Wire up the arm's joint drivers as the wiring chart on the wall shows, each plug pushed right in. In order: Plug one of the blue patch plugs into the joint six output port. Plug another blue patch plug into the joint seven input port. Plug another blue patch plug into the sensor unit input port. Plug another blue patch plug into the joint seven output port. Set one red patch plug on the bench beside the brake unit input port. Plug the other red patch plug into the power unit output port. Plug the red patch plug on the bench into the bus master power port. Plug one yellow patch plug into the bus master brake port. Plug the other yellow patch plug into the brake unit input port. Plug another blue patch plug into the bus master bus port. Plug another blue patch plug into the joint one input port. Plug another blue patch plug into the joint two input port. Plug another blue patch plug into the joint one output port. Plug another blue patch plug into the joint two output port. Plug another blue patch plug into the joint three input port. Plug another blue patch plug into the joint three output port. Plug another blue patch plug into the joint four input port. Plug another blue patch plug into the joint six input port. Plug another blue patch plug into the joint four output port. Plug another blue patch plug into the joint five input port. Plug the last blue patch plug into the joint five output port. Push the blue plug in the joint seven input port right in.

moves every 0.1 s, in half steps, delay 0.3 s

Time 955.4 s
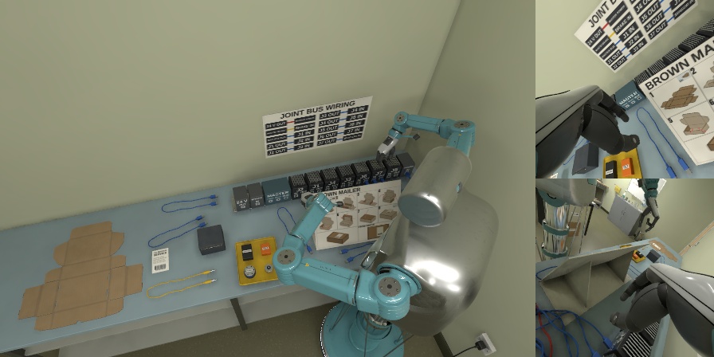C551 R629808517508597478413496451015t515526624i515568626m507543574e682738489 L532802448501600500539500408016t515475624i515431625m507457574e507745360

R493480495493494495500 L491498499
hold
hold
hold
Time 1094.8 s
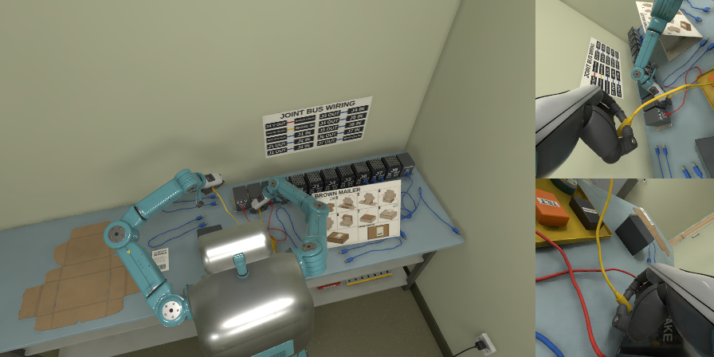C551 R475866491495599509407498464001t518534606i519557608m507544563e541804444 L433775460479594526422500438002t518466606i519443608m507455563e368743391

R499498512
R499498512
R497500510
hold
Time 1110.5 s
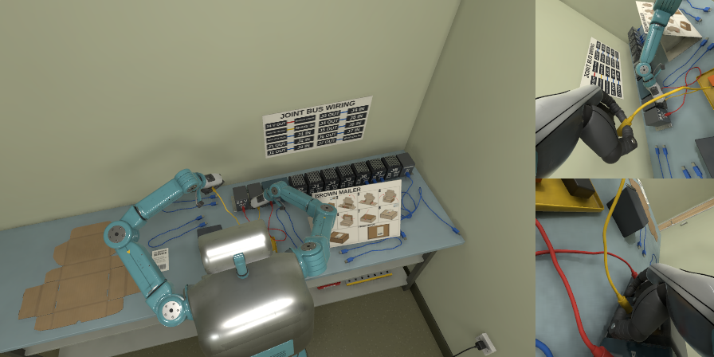C551 R473866498493594532402500480014t517526606i517568608m506544574e549805442 L433775460479594526422500438002t518466606i519443608m507455563e368743391

Rt501504500i501495500
hold
Rt500504500i500494500
Ri501494500
Rt500502500i501495500
Rt500502500i501494500
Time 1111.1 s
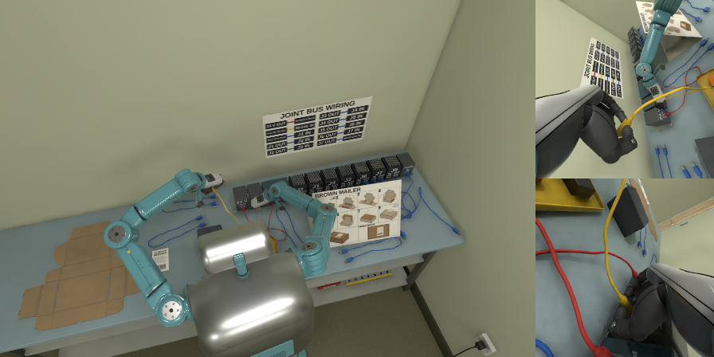C551 R473866498493594532402500480010t518529607i518565608m506544574e549806442 L433775460479594526422500438002t518466606i519443608m507455563e368743391

Rt500503500i500500499
Rt500503500
Rt500500499i500498499
Rt501502498i501493498m500500498
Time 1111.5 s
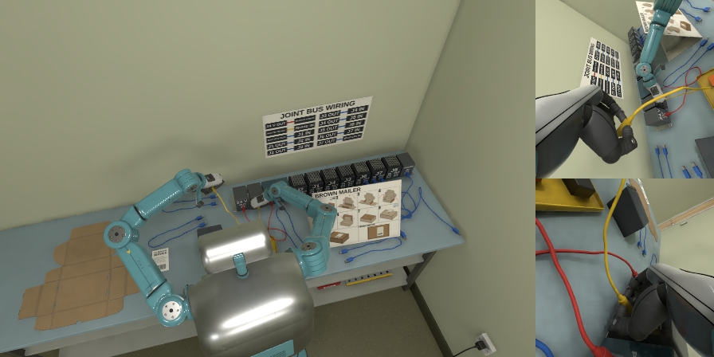C551 R473866498493594532402500480005t518532607i519559609m506544574e549806442 L433775460479594526422500438002t518466606i519443608m507455563e368743391

Rt501506496i502489495m500500497
Rt501510495i502487493m500500497
Ri502489494m500500497
R502500501t501510496i502488494m500500497
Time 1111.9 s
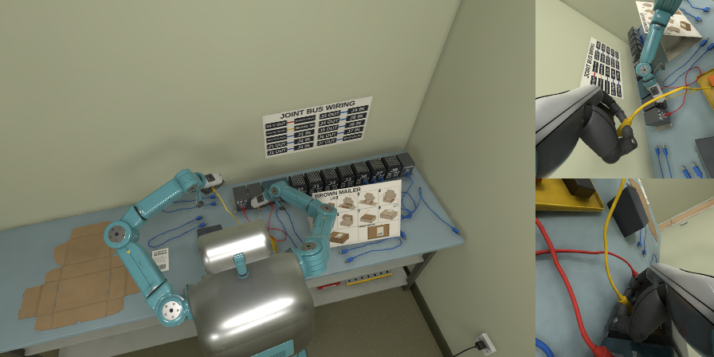C551 R473866498493594532402500480003t518533606i518559608m506544574e549806442 L433775460479594526422500438002t518466606i519443608m507455563e368743391

R500500503m500500497
R502500504m500500497
Rm500500497
R502500504
Rm500500497
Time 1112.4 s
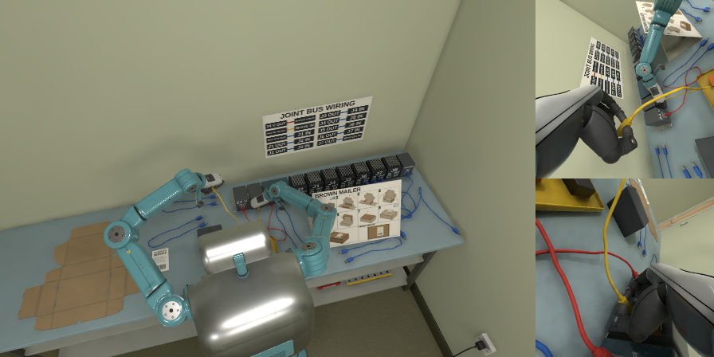C551 R473866498493594532402500479001t518534606i518557608m506544569e549806442 L433775460479594526422500438002t518466606i519443608m507455563e368743391

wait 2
Rt502516491i504482488m500501498
Rt503520487i505478484
R503498507t502521487
R502496511502502501500i505477483
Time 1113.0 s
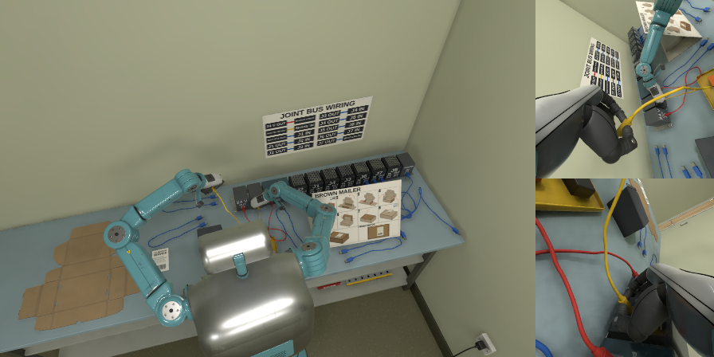C551 R473866498493594532402500479001t518535606i518557608m506544564e549806442 L433775460479594526422500438002t518466606i519443608m507455563e368743391

R503494517t502521487
R502494521504502501500
R503492524
R503492524
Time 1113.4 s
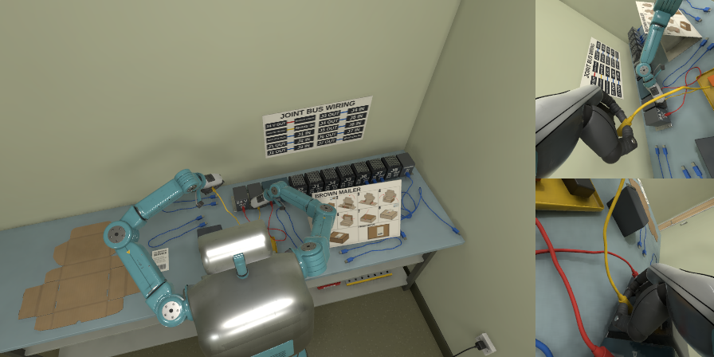C551 R473866498493594532402500480001t518535605i519557608m506545563e548806442 L433775460479594526422500438002t518466606i519443608m507455563e368743391

R503492524
hold
R503494517
R502496504500500500500
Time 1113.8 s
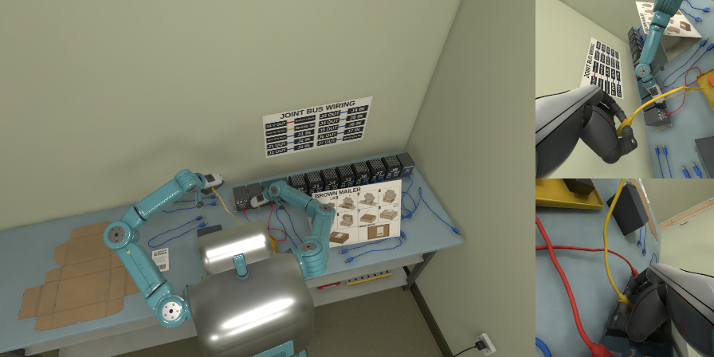C551 R473866499493594533402500480000t519536605i519557608m506545563e547806442 L433774460479594526422500438002t518466606i519443608m507455563e368743391

R502496501
R502498501
hold
hold
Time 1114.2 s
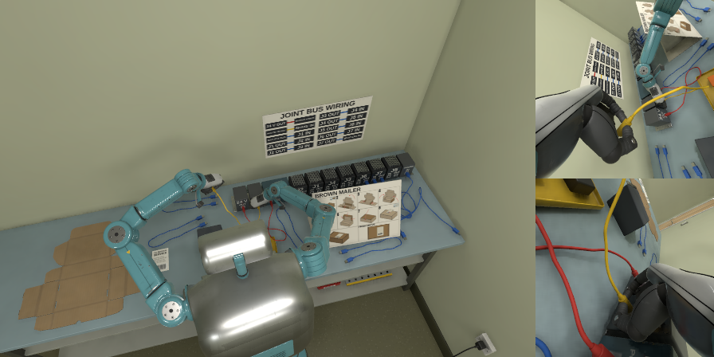C551 R473866499493594533402500479000t518536605i519557608m506545563e548806442 L433775460479594526422500438002t518466606i519443608m507455563e368743391

Rt503520488i505478485
Rt501510495i502488494
Rt500499500i500499500
R500498503i500501500
Rt500498500
Rt500498500i500501499
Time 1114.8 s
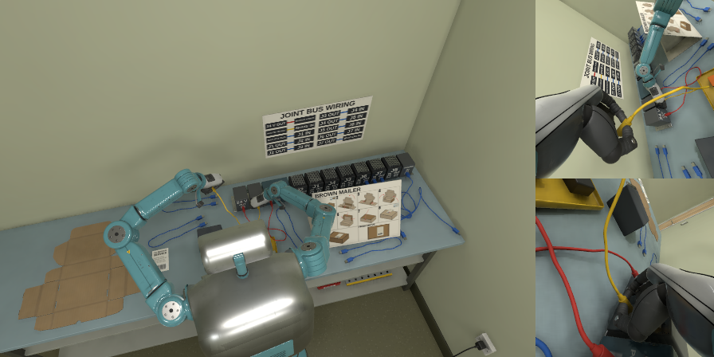C551 R473866499493594532402500479001t518535605i519558609m506545563e548806442 L433775460479594526422500438002t518466606i519443608m507455563e368743391

Rt500497500i500502499
Rt499491500i499509498m500499505
Rt499493501i498510499m500500506
Rt499496501i498507499m500500506
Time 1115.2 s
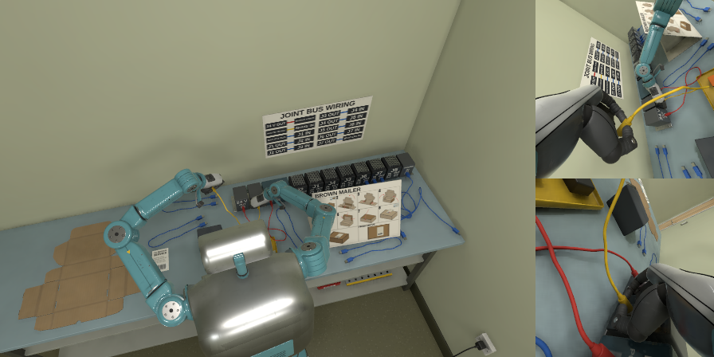C551 R473866499493594533402500480004t518533605i519560609m506545563e548806442 L433775460479594526422500438002t518466606i519443608m507455563e368743391

Ri500501500m500500506
R498496499i500498500m500499505
R500490497m500499504
R500478497
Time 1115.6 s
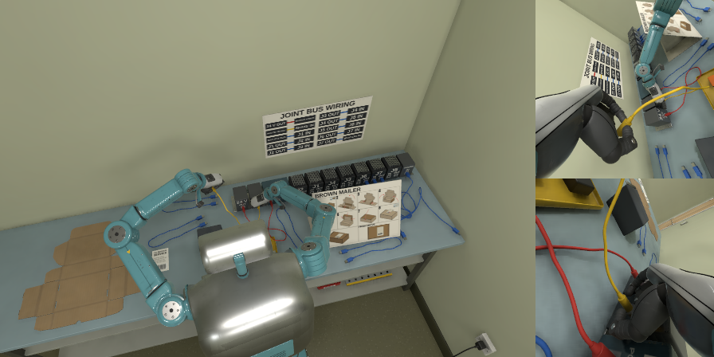C551 R473866499493594533402500480016t517526606i517570607m506544569e548806442 L433775460479594526422500438002t518466606i519443608m507455563e368743391

R500468497m500500501
R499458494
R500452490497500500500 L497502500
R501448478496502499500 L489508505
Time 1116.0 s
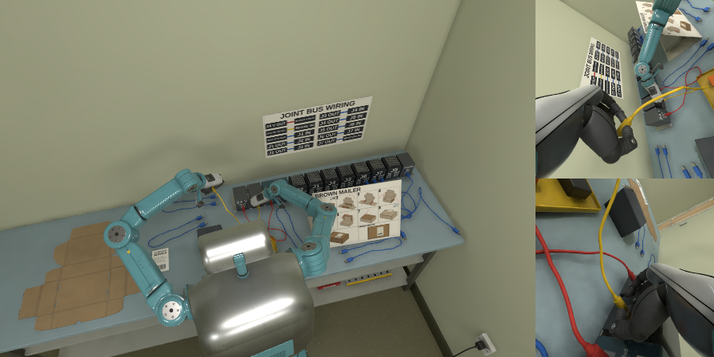C551 R473863499493594533402500479014t517526607i517568608m506543574e549805442 L433775460479594526422500438002t518466606i519443608m507455563e368743391

R505446462493502500500e532470500 L478516507
R510450441488504499500 L466524510
R514450424485506497500 L456530513
R518454412482506497500 L450536516
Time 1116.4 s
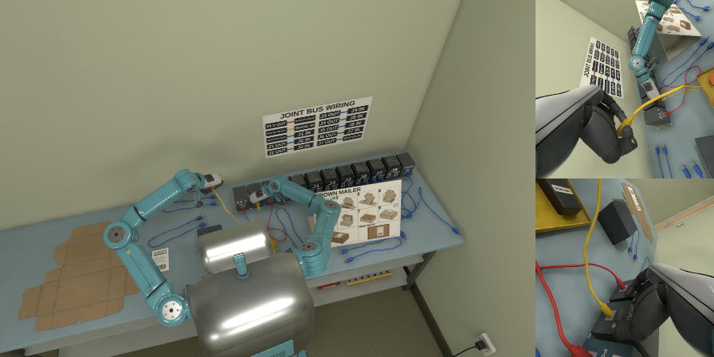C551 R473852495494595531402500480014t517527607i517568608m506543574e552801443 L432776461479594526422500438002t518466606i519443608m507455563e367744391

R520452406480506498500 L443540518
R519452403480506498500 L443542518
R518452402480506498500 L443542518
R517456409480504498500 L446538518
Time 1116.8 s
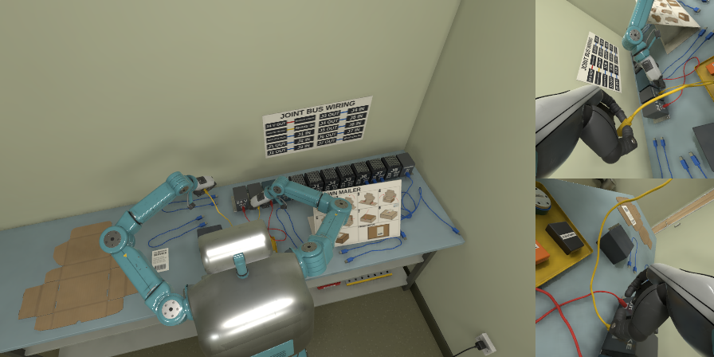C551 R477842478496598521401500485014t517527607i517568608m506543574e562795440 L422783464480594526422500438002t518466606i519443608m507455563e363749389

R517462421482504497500 L452532515
R513472440487504498500 L466524510
R507480459490502500500 L477516508
R503490478493500500500 L488510504
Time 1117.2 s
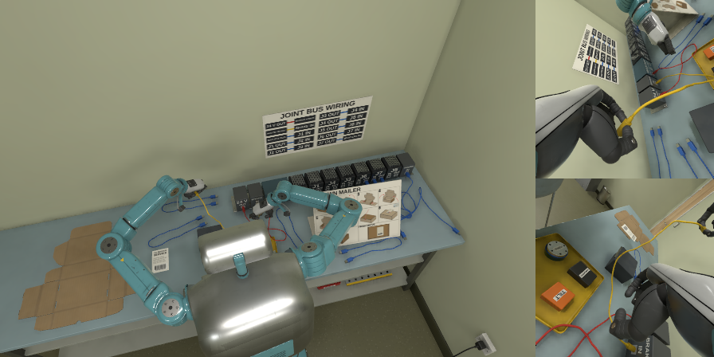C551 R481832458499600508401500489014t517527607i517568608m506543574e571790436 L410791467480594526422500438002t518466606i519443608m507455563e358756386

L496504502
hold
R500500500
hold
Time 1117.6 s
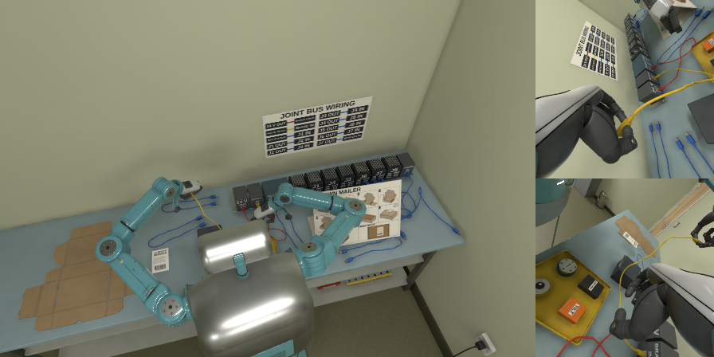C551 R482828450500600502400500490014t517527607i517568608m506543574e574788434 L406794469480594526422500438002t518466606i519443608m507455563e356759385

B500498494
B500492480
B500484463
B499478449
B498476442
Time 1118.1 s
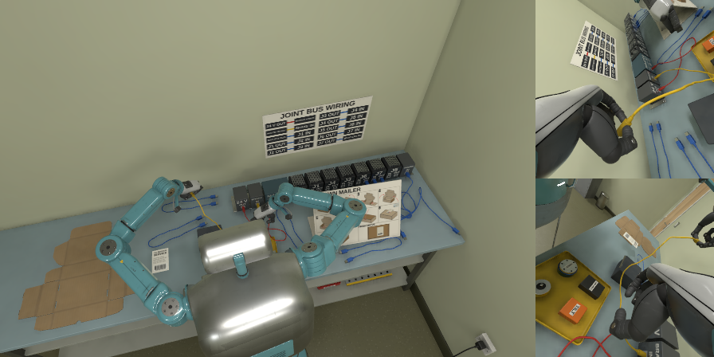C551 R483828450500600501400500491014t517527607i517568608m506543574e575788434 L406794469480594526421500438002t518466606i519443608m507455563e357759385

B498476442
B499479449
B499485462
B500492480
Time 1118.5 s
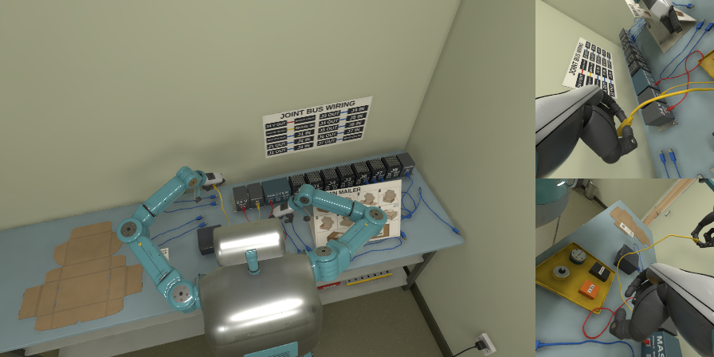C551 R507828450500600501400500505014t517527607i517568608m506543574e595788421 L434794480483594528413500450002t518466606i519443608m507455563e372759404

B501496490
B502493482
B503486465
B504479450
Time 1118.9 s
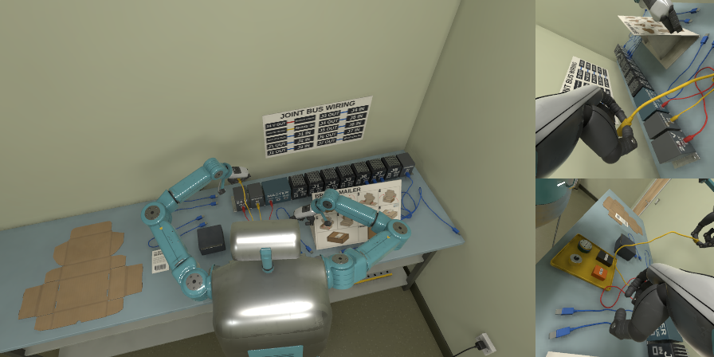C551 R527828447500600501401499517014t517527607i517568608m506543574e611788408 L458794486487594530408499461002t518466606i519443608m507455563e387759418

B505475442
B505475441
B505479448
B504484461
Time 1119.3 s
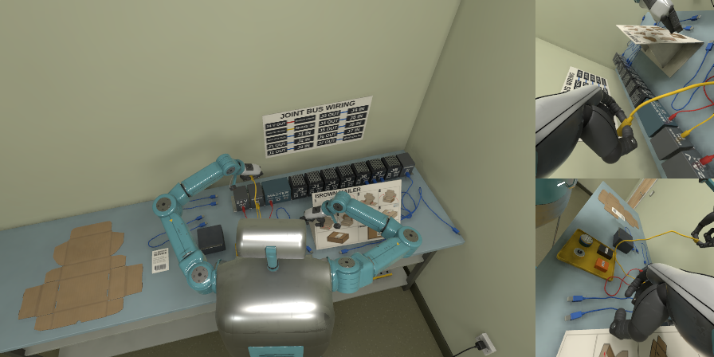C551 R541828445500600501404500527014t517527607i517568608m506543574e621788397 L476794490490594531404500470002t518466606i519443608m507455563e400759430

B502491479
hold
hold
hold
